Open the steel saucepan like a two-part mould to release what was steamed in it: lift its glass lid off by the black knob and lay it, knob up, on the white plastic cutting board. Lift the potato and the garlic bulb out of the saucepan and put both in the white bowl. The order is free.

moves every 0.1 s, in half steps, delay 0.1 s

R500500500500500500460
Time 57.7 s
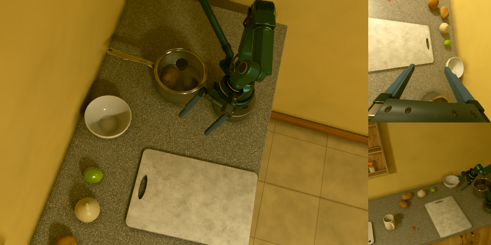C564 R538799392451583474416463540080

R493502506499506498460
R484506517499514496460
R469514538495530491460
R452522559494548485500
R443526579490562480500
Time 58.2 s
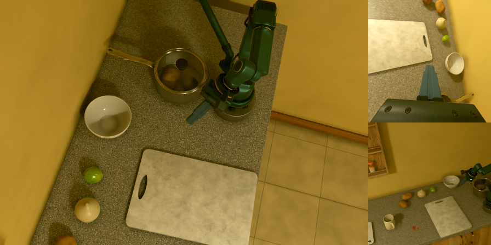C564 R535801396451585478420467550000

R441528592488572479500
R444528601484576482500
R451528605482578482500
R458526608481578485500
R466524607480578487500
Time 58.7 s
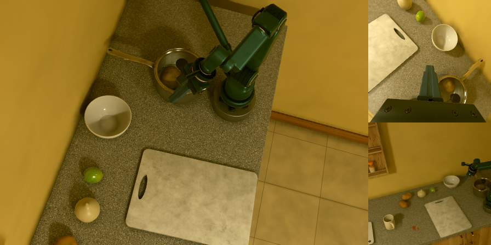C564 R523807417458590494456486589000

R473522610478580490500
R482520611477580492500
R490518611478580496500
R496518611479578498500
R504516609479576500500
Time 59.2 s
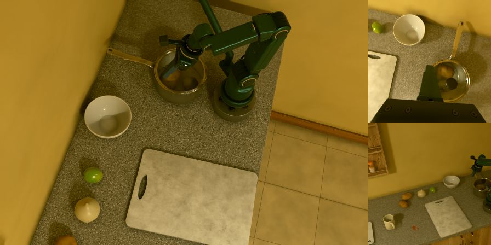C564 R518812441463593501515505599000

R509514604480574502500
R510510587484562502500
R510506564488546503500
R507504538494528502500
R503502518
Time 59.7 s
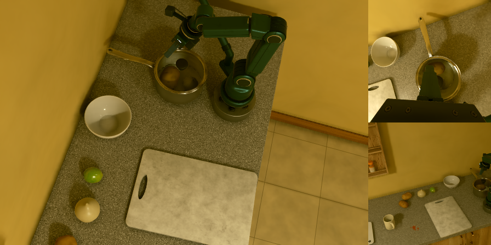C564 R520814461463593506558518579000

R502500506500504500500
R501500502
hold
hold
R498504501
R496512501
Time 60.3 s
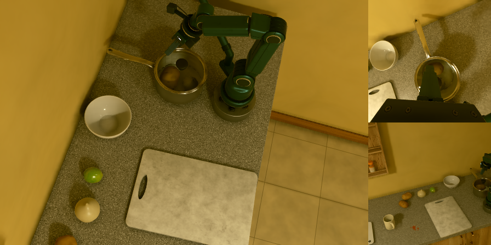C564 R520815462463593506561519577000

R490528501
R484544501
R480556502
R478562502500498500500
R480558504
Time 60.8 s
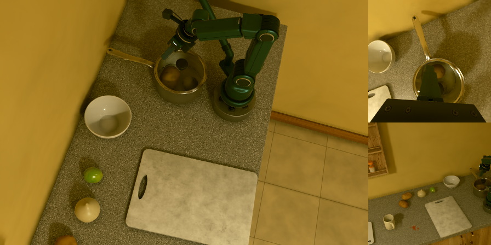C564 R517823462463593506561519577000

R486548502
R492534500
R496524499
R498516501
R498514501
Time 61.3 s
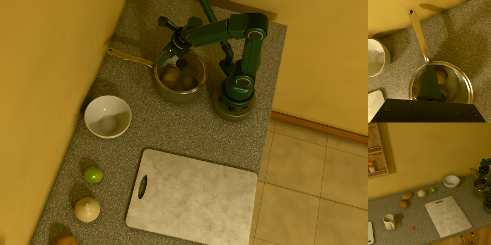C564 R515831463463593506560519578000

R498516501
hold
hold
hold
hold
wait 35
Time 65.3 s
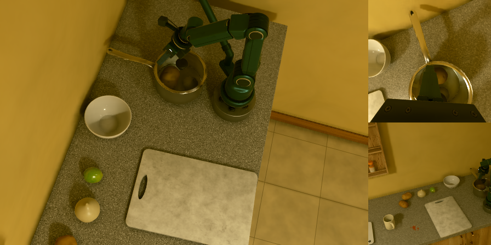C564 R515831463463593507560519578000

hold
hold
hold
hold
hold
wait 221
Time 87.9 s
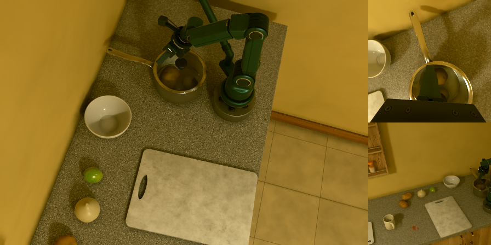C564 R514831463462592507560519578000

hold
hold
hold
hold
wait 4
R504514499
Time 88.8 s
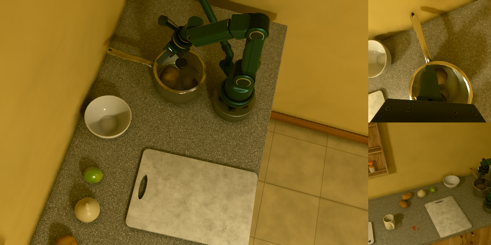C564 R514830463462592507560519578000

R504504499
R504492499
R504484499
R504484499
hold
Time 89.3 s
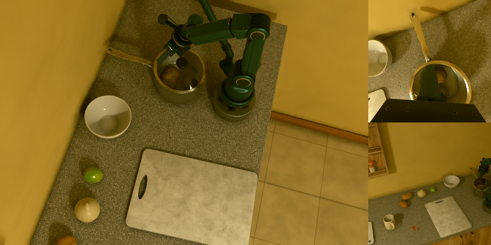C564 R515828463463593506560519578000

hold
hold
hold
hold
hold
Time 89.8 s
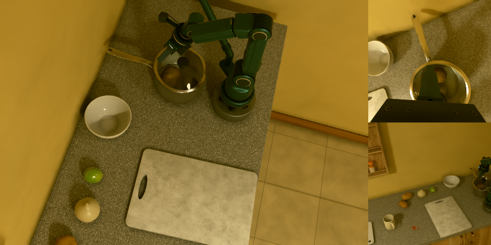C564 R515826463463593506560519578000

hold
hold
hold
hold
hold
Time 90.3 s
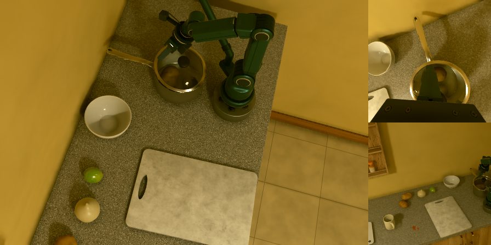C564 R515824463462592507560519578000

R498528501
hold
R500500500500500500510
R500502500500500500505
hold
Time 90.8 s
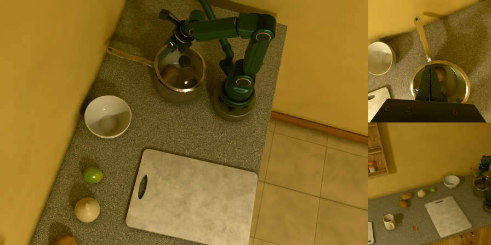C564 R515822462462592507560519578009

hold
hold
hold
hold
hold
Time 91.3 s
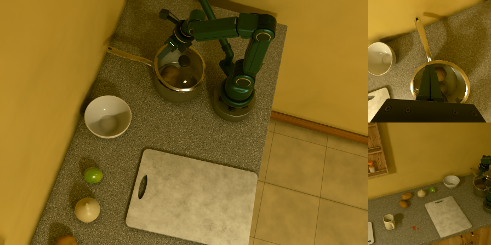C564 R515822463462592507560519578000

hold
hold
hold
hold
hold
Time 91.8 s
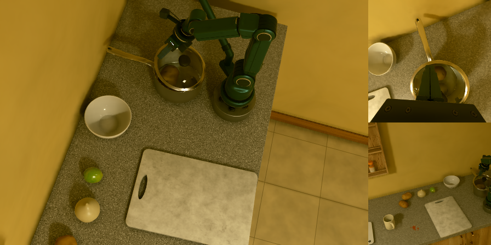C564 R515821463462592507559519578000

hold
hold
hold
R500500500500500500500
hold
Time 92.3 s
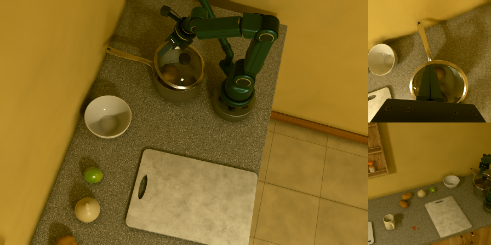C564 R515818463462592508559518578000

hold
hold
hold
hold
hold
hold
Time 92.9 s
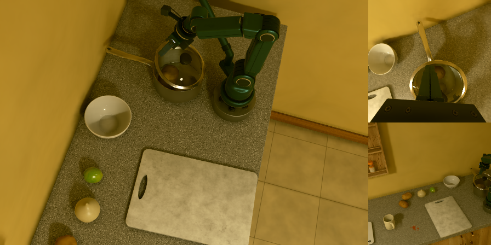C564 R515818463461592508559518578000

hold
hold
hold
hold
hold
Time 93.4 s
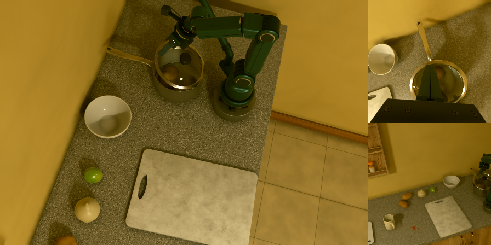C564 R515817463461592508559518578000

hold
hold
hold
hold
hold
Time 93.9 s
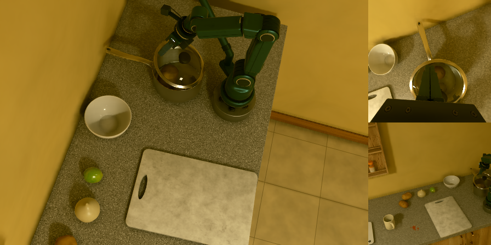C564 R515817463461592508559518578000

hold
hold
hold
hold
hold
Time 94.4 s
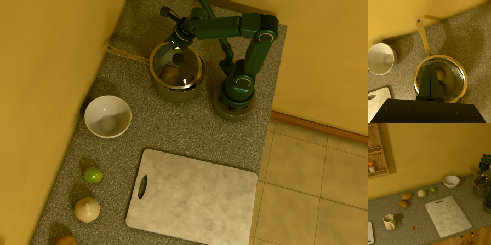C564 R515819463461592508559518578000

hold
hold
R500500500
hold
hold
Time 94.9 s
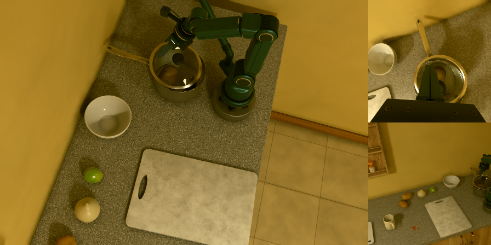C564 R515819463461592508559518578000

hold
hold
hold
hold
R504492499502498499500
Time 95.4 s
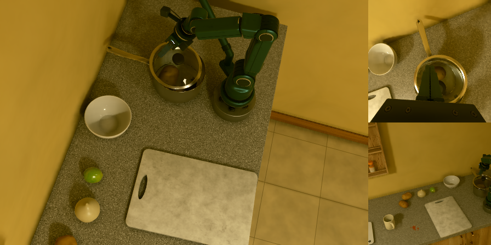C564 R515819463461592508559518578000

R510484497501496498540
R527476494507488496540
R547474491512478492540
R565478488518468489522
R573484485519466486500
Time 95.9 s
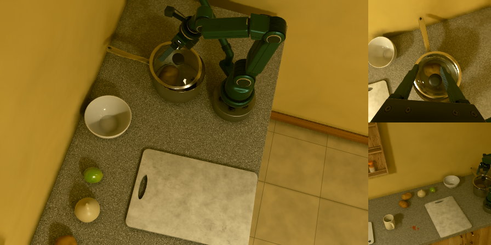C564 R521815462463592509552512584062

R563490486515470487500
R547496491510478491500
R526498495507488494500
hold
R502500499
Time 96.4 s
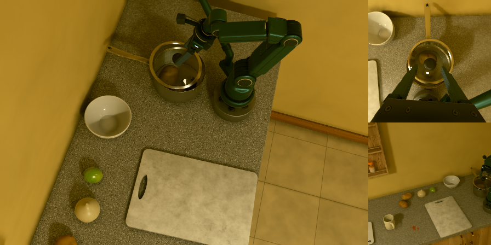C564 R532813459468594512536501593062

hold
hold
R498508501
R494518502504500499500
R491532505506500498500
R487540506506500498500
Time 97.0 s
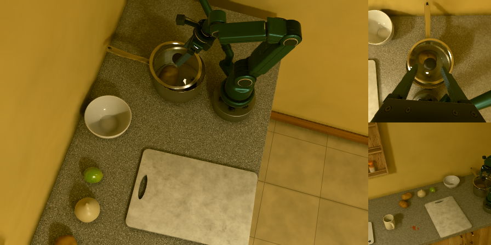C564 R531814460468594513537500593062

R487542506
R489538505
R491530505
R495520504
R497510503
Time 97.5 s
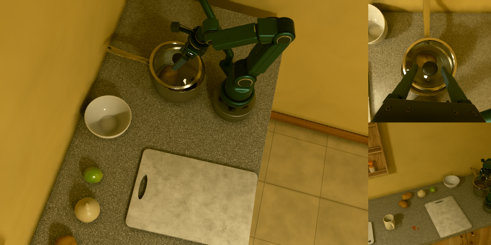C564 R529823461469594515537497593062

hold
hold
R499500498500500500460
R499500498500500500460
R500500500500500500460
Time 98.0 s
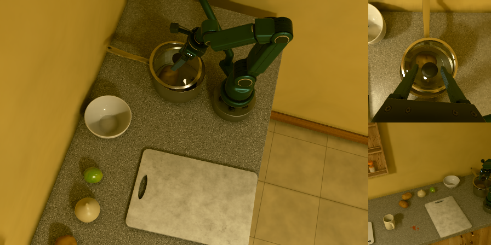C564 R528824461469594515537497593040

R500500500500500500490
R500500500500500500490
R500500500500500500490
hold
hold
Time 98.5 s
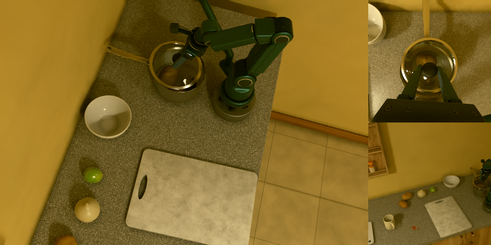C564 R528824461469594515537497593040

hold
hold
R500492500
R500482500
R500466500
